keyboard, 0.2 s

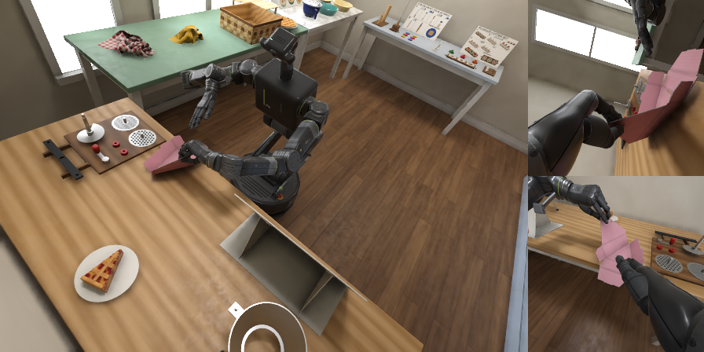R -98 787 969, 36 87 -33, -64 -3 -77, 30, tips 55 104 74, 27 143 97, 5 154 102, -18 145 98, -39 121 88. L -172 732 675, -74 68 2, 41 47 -78, 0, tips 16 -40 123, 24 -50 126, 6 -50 124, -10 -42 56, -22 -42 51. Base. Camera 1676, 14 75 65, 98 -18 0

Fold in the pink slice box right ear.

R> a3 f1 s3 k3 e6 l5
